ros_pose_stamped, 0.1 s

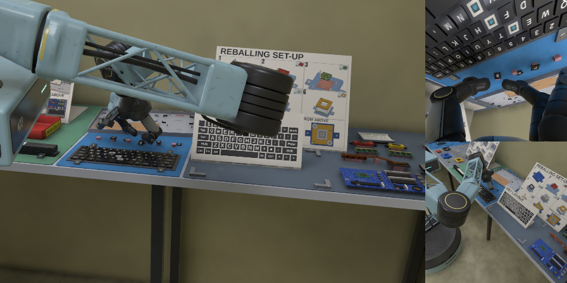R 361 536 31, 21 41 -89, -74 66 12, 21, tips 0 -23 157, 30 125 157, 0 21 160, -30 125 157. Camera 330 -729 501, 18 92 -35, 98 -17 6
pose: {position: {x: 0.3612, y: 0.5362, z: 0.0308}, orientation: {x: -0.385, y: 0.892, z: 0.150, w: 0.184}}
gripper: {position: 0.0211}
thumb: {thumb_x: 0.0000, thumb_y: -0.0232, thumb_z: 0.1574}
index: {index_x: 0.0303, index_y: 0.1249, index_z: 0.1569}
middle: {middle_x: 0.0000, middle_y: 0.0212, middle_z: 0.1599}
ring: {ring_x: -0.0303, ring_y: 0.1246, ring_z: 0.1567}

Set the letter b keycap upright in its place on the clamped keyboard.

pose: {position: {x: 0.3598, y: 0.5393, z: 0.0271}, orientation: {x: -0.385, y: 0.891, z: 0.151, w: 0.187}}
gripper: {position: 0.0213}
thumb: {thumb_x: 0.0000, thumb_y: -0.0235, thumb_z: 0.1575}
index: {index_x: 0.0303, index_y: 0.1248, index_z: 0.1569}
middle: {middle_x: 0.0000, middle_y: 0.0213, middle_z: 0.1598}
